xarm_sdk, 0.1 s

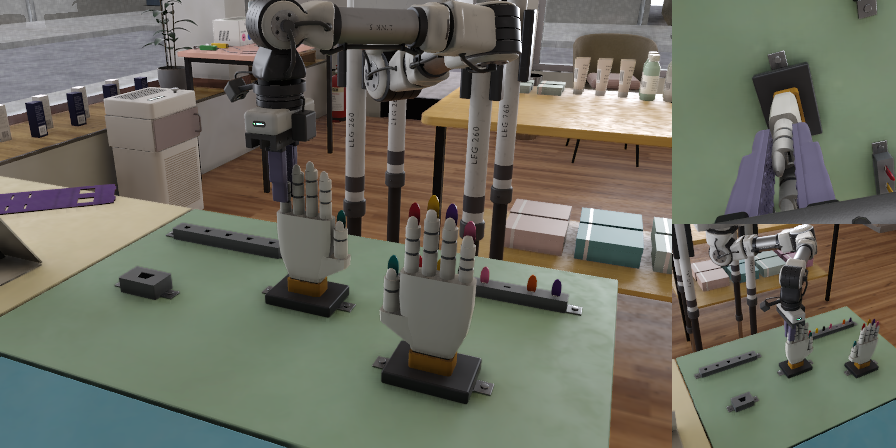R 775 65 167, 0 1 -100, -100 -6 0, 14. Base. Camera 1477 521 459, -82 -44 -38, -47 88 -1
arm.set_servo_cartesian([775.4, 65.1, 167.0, 179.9, 0.7, -86.8])
arm.set_gripper_position(111)
base.move(0.0, 0.0, 0.0)

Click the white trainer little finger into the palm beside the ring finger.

arm.set_servo_cartesian([776.5, 65.2, 168.0, 179.7, 0.7, -86.7])
arm.set_gripper_position(227)
base.move(0.0, 0.1, 0.0)
